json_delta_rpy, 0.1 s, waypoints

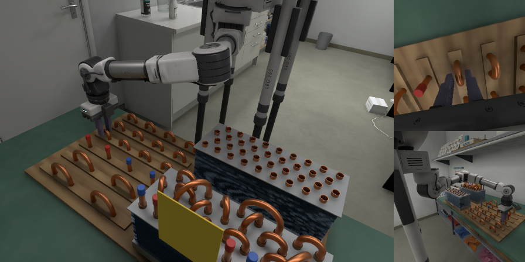R 680 -214 53, -1 0 -100, -100 -1 1, 22. Base. Camera 1113 415 596, -69 -41 -59, -55 83 7

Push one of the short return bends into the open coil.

{"arm": {"position": {"x": 0.1, "y": -0.2, "z": -1.5}, "rotation": {"roll": 0.4, "pitch": 0.2, "yaw": -0.1}, "grip": 0.00}, "base": {"forward": 0.1, "left": -0.1, "turn_left": 0.0}}
